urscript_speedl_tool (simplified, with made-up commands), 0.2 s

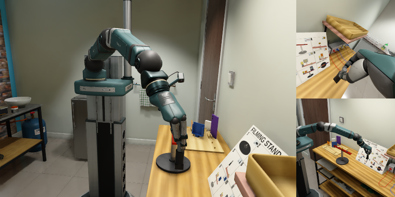R 88 211 437, 25 97 4, 17 0 -98, 3, tips 15 34 124, 16 60 125, 7 44 64. Base. Camera 511, 0 21 98, 100 -2 0

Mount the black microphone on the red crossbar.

speedl(in_tool([0.000, 0.000, 0.000, 0.00, 0.00, 0.00]), a=5)
rq_move(255)
set_thumb([-0.002, 0.005, -0.002])
set_index([0.000, 0.000, 0.000])
set_middle([0.000, 0.005, -0.004])
set_base([-0.273, 0.000, 0.00])
